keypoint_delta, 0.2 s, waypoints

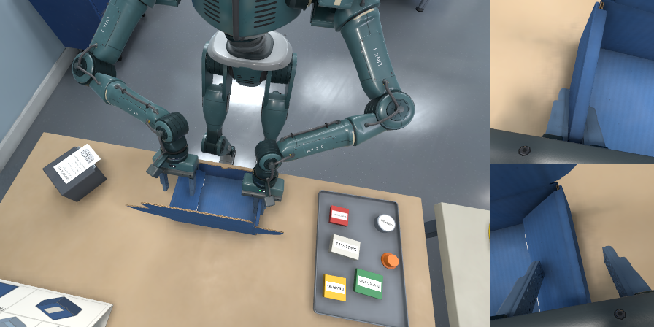R -190 692 233, -8 89 -44, -98 0 19, 70. L 45 736 183, -7 90 -42, -98 0 18, 9. Base. Camera 757, 1 91 41, 100 -1 0

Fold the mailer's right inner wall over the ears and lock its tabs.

R496531496495501502504500500 L501503502507498494490498497 B500500500
